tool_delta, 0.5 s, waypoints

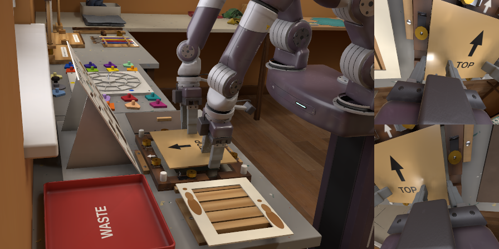R 37 491 1198, 7 97 -22, -28 23 93, 51. L 92 490 1018, -6 97 22, -28 -23 93, 52. Base. Camera 549, 2 37 93, 100 -6 0

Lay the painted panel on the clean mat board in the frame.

R502501505502495501499 L502504504499495498499 B500500500
